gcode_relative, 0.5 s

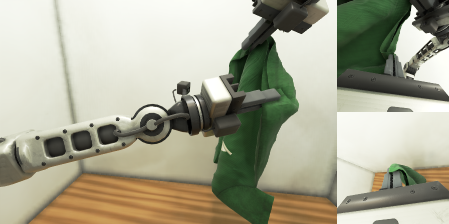R 516 -216 1377, 80 21 -56, 5 -95 -29, 3. L 394 -195 1269, 7 -98 19, -65 10 76, 3. Base. Head -3 14. Camera 134 -5 1312, 97 -5 -25, -5 -100 0

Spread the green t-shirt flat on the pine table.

T1 G91 G1 X4.0 Y-22.1 Z-8.3 A14.8 B5.1 C-12.2 S5.8
T2 G91 G1 X-17.0 Y-14.0 Z8.2 A8.7 B-4.2 C-1.5 S0.0
